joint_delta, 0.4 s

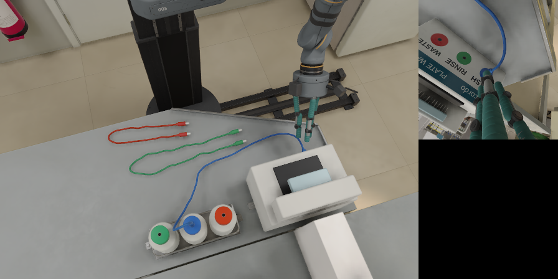R joints -72 33 71 109 66 -48 101, 547 304 102, 64 -16 -75, -73 17 -66, 24. Torso joints 967. Base. Camera 840 -96 1023, -37 11 -92, 30 95 -1

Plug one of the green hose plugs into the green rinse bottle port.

R540643478730140256631500 B500500500
